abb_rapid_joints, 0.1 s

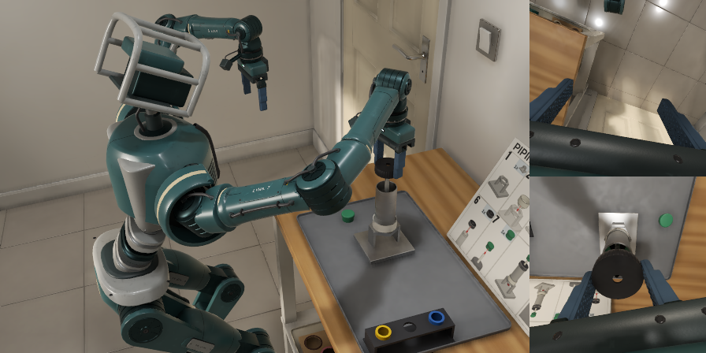R joints 124 45 -104 80 -68 105 -151, 491 -287 1031, -1 -1 -100, -11 99 0, 58. L joints 135 51 -105 113 -56 98 -119, 362 206 1024, 0 0 -100, 0 100 0, 110. Torso joints 257. Base. Camera -156 -1205 1805, 28 77 -58, 91 -40 -8
T_ROB_R: MoveAbsJ [123.9,45.3,-103.9,80.3,-68.4,105.0,-151.2], vmax, fine, tool0;
T_ROB_R: g_MoveTo 58.1;
T_ROB_L: MoveAbsJ [134.9,50.5,-105.0,112.8,-56.4,98.2,-119.1], vmax, fine, tool0;
T_ROB_L: g_MoveTo 110.0;
Set_torso [256.9];
Set_base [0.0,0.0,0.0];

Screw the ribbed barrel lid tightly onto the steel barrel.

T_ROB_R: MoveAbsJ [123.0,46.0,-104.0,81.6,-68.9,103.9,-150.7], vmax, fine, tool0;
T_ROB_R: g_MoveTo 52.5;
Set_base [-0.1,0.0,0.0];
